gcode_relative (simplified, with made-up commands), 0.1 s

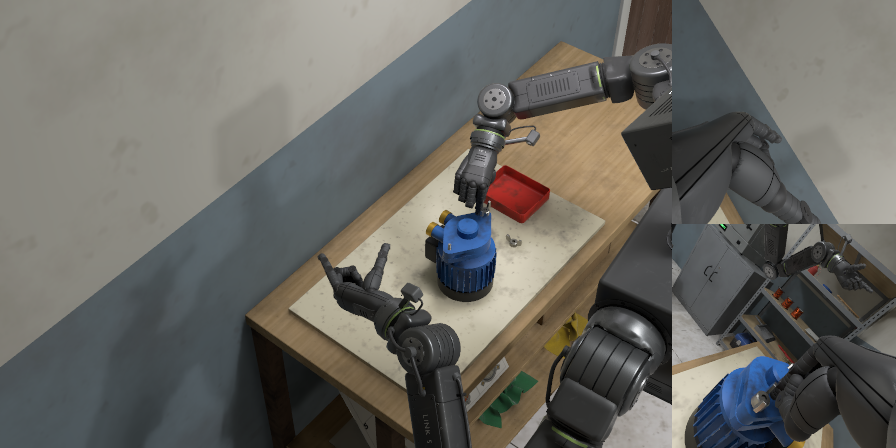R 484 -183 176, -7 32 -95, -19 93 32, 0, tips 17 37 68, 15 37 104, 5 37 62, -8 34 55, -18 32 50. L 485 205 423, 60 -79 8, -79 -59 16, 60, tips 13 11 103, 13 -87 104, 5 -37 62, -9 -34 56, -18 -33 50. Base. Camera -163 1045 1623, 43 -53 -73, -82 -58 -6

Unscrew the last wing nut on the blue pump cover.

T1 G91 G1 X-2.2 Y-2.1 Z0.2
T1 M100 (index) 0.3 1.0 0.5
T2 G91 G1 X-0.5 Y0.2 Z0.2
